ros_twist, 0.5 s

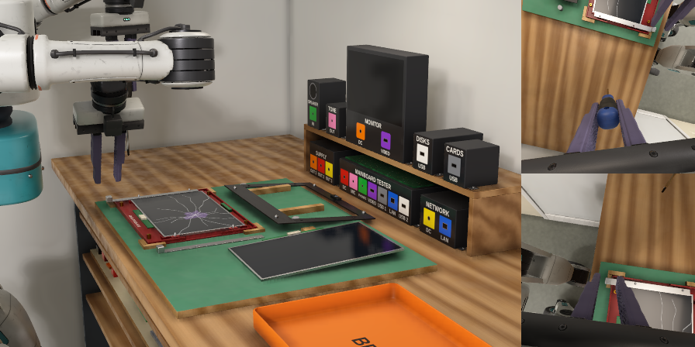R 267 130 79, -4 37 -93, 100 10 0, 30. L 339 357 224, 0 0 -100, -88 -47 0, 31. Base. Camera 112 -1463 489, 28 93 -25, 96 -29 -2

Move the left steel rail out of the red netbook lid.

right_twist: {linear: {x: 0.002, y: 0.000, z: -0.073}, angular: {x: 0.00, y: 0.00, z: 0.00}}
right_gripper: {position: 0.030}
left_twist: {linear: {x: 0.000, y: 0.000, z: 0.000}, angular: {x: 0.00, y: 0.00, z: 0.00}}
left_gripper: {position: 0.000}
cmd_vel: {linear: {x: 0.000, y: 0.000}, angular: {z: 0.000}}
